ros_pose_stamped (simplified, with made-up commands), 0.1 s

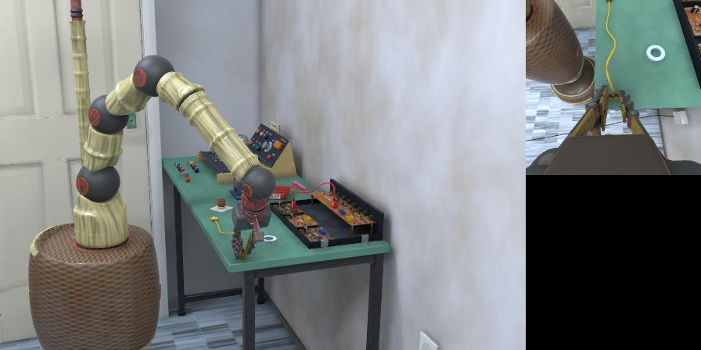R 450 -250 35, -11 54 -83, 98 20 0, 21. Base. Camera 344 -1860 707, 10 96 -27, 99 -10 0
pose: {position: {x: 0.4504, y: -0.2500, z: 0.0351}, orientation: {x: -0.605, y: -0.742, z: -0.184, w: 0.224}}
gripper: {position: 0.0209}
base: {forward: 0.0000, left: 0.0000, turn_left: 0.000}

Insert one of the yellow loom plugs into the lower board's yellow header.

pose: {position: {x: 0.4514, y: -0.2485, z: 0.0335}, orientation: {x: -0.614, y: -0.753, z: -0.151, w: 0.183}}
gripper: {position: 0.0004}
base: {forward: 0.0001, left: 0.0000, turn_left: 0.000}
